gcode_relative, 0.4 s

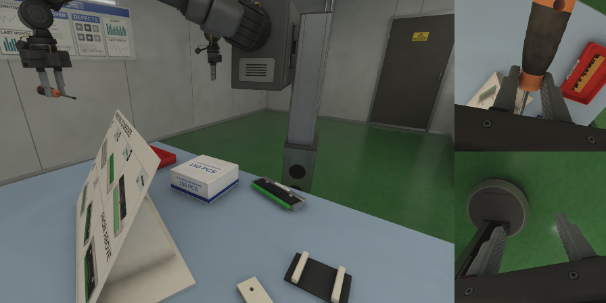R 384 -235 312, 0 0 -100, 34 -94 0, 62. L 611 456 300, 0 0 -100, -15 -99 0, 26. Base. Camera -154 951 392, 33 -87 -36, -93 -36 0

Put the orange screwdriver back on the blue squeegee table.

T2 G91 G1 X0.2 Y0.4 Z-80.2 A0.0 B0.0 C0.0 S0.4
